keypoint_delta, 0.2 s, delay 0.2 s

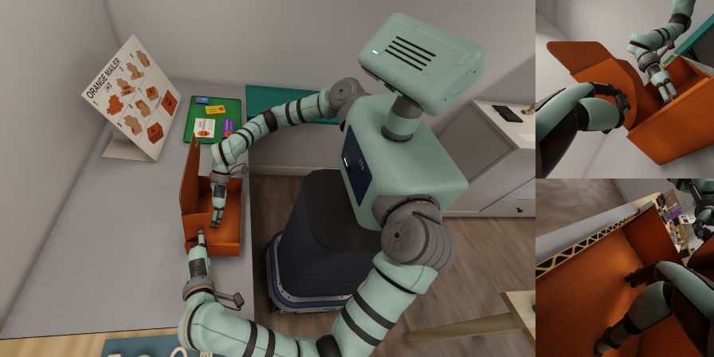R -69 715 410, -17 98 -3, 5 -3 -100, 81, tips 10 -11 103, 18 88 104, 3 90 105. L -88 622 240, -18 82 54, 27 57 -78, 0, tips 27 -66 79, 24 -91 102, 5 -33 53. Base. Camera 1486, 11 78 62, 99 -14 0

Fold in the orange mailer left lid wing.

R499507500501498493500500511t503502501i500498501m501499501 L500499546470501485462501480t501500501i503496498m500500500 B500500500
